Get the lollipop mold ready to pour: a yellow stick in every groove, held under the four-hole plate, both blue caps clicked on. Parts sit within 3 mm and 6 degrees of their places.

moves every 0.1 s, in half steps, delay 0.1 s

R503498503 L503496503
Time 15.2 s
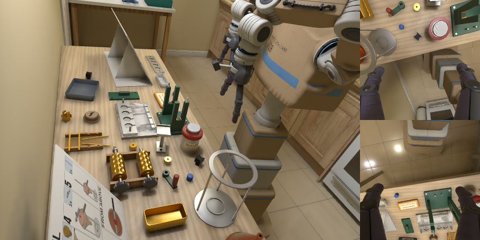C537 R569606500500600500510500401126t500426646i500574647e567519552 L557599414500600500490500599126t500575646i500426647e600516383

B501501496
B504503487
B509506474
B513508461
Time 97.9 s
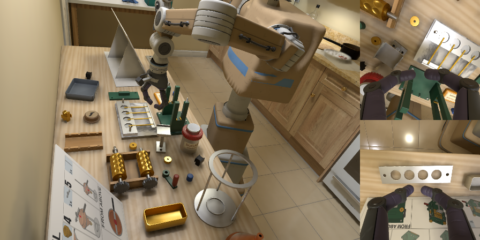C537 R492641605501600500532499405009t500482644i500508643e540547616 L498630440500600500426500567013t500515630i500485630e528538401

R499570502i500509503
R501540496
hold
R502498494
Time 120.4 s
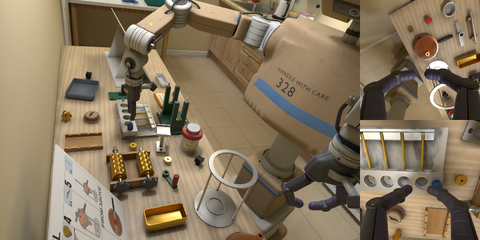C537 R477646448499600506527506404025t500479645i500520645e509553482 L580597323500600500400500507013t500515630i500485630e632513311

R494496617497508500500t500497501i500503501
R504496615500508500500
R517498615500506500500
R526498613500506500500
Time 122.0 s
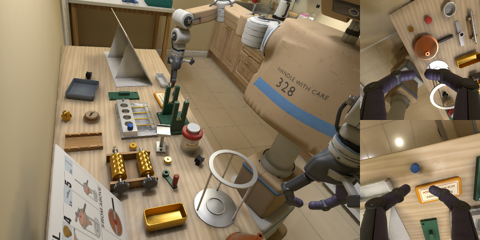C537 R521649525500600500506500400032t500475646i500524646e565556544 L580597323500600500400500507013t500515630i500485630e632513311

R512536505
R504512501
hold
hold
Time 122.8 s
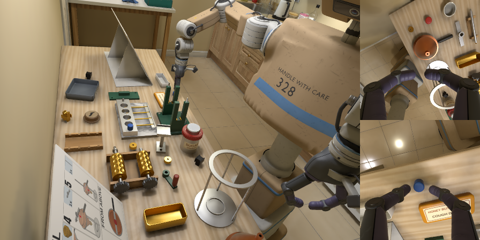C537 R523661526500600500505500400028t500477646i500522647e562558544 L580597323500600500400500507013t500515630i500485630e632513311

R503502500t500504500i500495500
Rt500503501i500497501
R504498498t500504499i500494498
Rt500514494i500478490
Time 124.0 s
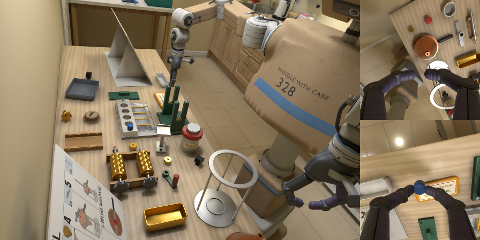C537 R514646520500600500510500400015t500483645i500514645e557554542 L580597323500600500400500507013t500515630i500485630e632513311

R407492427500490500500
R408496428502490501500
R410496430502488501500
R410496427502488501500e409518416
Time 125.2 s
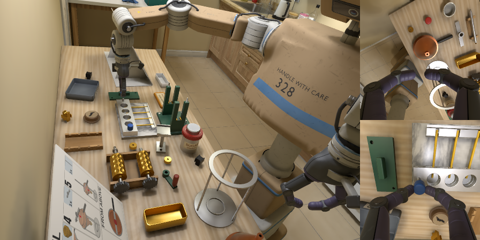C537 R463646481503600501530500405015t500483645i500515645e510559492 L580597323500600500400500507013t500515630i500485630e632513311

R503496503
R504498501
R510506504500500503500
R513514506
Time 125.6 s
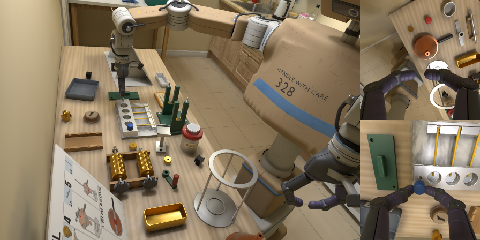C537 R463646482502600501530500405015t500483645i500515645e511559494 L580597323500600500400500507013t500515630i500485630e632513311

R513518506
R509518502499500502500
R506518500
R503516500
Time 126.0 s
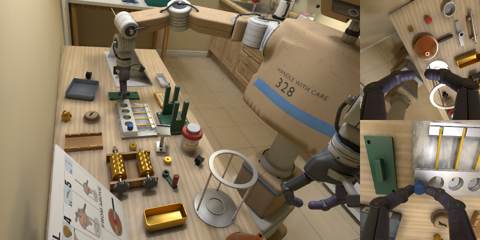C537 R464650483501600501530501405015t500483645i500515645e512561496 L580597323500600500400500507013t500515630i500485630e632513311

R503516500
R504514501
hold
hold
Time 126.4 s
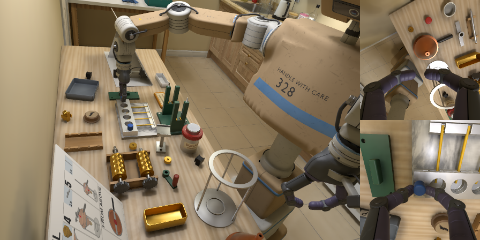C537 R464653483501600501530500405014t500484644i500514645e511563495 L580597323500600500400500507013t500515630i500485630e632513311

hold
R504498501
R504490501
hold
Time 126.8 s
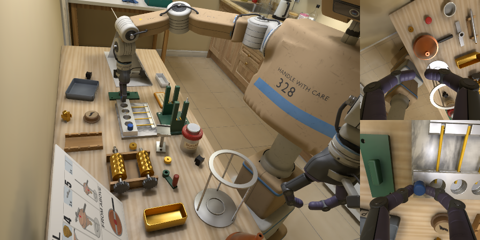C537 R464653483501600501530500405014t500484645i500514645e512563495 L580597323500600500400500507013t500515630i500485630e632513311

R504492501
R504492501
hold
Rt500517492i500473486
Rt500506498i500490497
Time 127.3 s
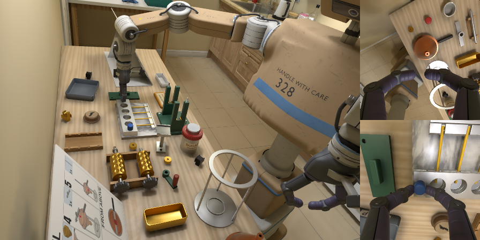C537 R464653483501600501530500405015t500483645i500515646e512562496 L580597323500600500400500507013t500515630i500485630e633513311

R503496500t500499500i500501500
Rt500497500i500503500
R506492500t500495500i500504500
R506474500t500483500i500516500
R504454498t500486501i500517500
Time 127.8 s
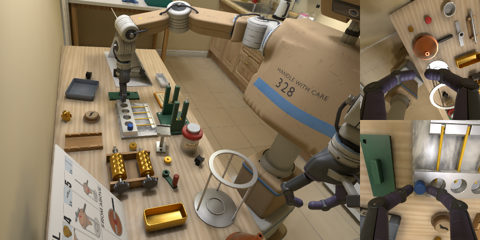C537 R464651483501600501530501405028t500476645i500521646e512562496 L580597323500600500400500507013t500515630i500485630e632513311

R504428498i500512501e502452501
R506412500e502438501
R506410500e503442500
R506424500e501458490
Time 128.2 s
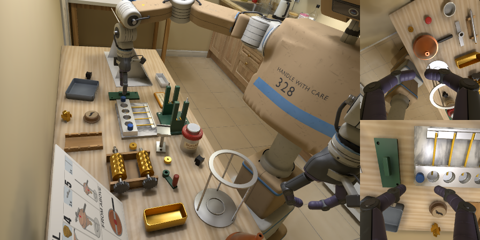C537 R464638483500600500530500405050t500467646i500534647e512553498 L580597323500600500400500507013t500515630i500485630e632513311

R506452500e499474489
R504480501
hold
hold
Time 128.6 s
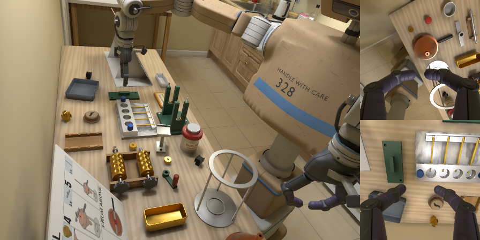C537 R464630483501600500530500405050t500467646i500534647e513547498 L580597323500600500400500507013t500515630i500485630e632513311

hold
hold
R504496498
hold
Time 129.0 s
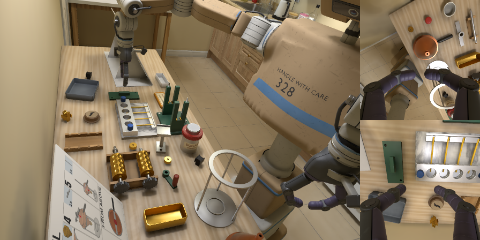C537 R464630483501600501530500405050t500467646i500534647e513547498 L580597323500600500400500507013t500515630i500485630e632513311

hold
hold
hold
hold
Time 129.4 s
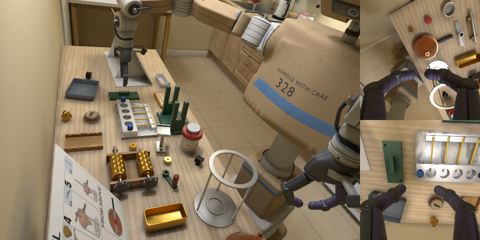C537 R464630483501600501530500405050t500467646i500534647e513547498 L580597323500600500400500507013t500515630i500485630e632513311

done
